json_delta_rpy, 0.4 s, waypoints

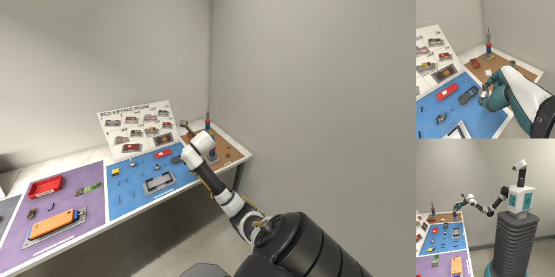R 531 -386 180, 59 21 -78, 33 -94 -1, 13, tips 15 27 124, 15 64 125, 7 45 63, -10 43 56, -22 42 51. Base. Head -43 35. Camera 74 -65 638, 57 -56 -59, -69 -73 2

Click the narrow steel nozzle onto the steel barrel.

{"arm": {"position": {"x": -37.2, "y": -106.8, "z": 25.3}, "rotation": {"roll": -0.2, "pitch": 0.0, "yaw": -28.2}, "grip": 0.00, "thumb": {"thumb_x": 1.3, "thumb_y": 19.1, "thumb_z": -5.9}, "index": {"index_x": 3.0, "index_y": -19.2, "index_z": -6.4}, "middle": {"middle_x": 0.0, "middle_y": -0.6, "middle_z": -0.2}, "ring": {"ring_x": -0.1, "ring_y": 0.2, "ring_z": -0.1}, "little": {"little_x": 0.4, "little_y": 0.0, "little_z": -0.1}}, "base": {"forward": 0.0, "left": -0.1, "turn_left": 0.0}}
